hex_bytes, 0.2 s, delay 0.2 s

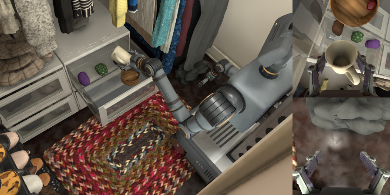R 471 1323 966, -19 97 17, 75 3 66, 106. L -56 987 848, -62 50 61, -53 31 -79, 77. Camera 1378, 5 85 53, 100 -6 0

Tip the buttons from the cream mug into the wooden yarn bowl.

8008008008008008000017EA7EF7F18167C38888D7
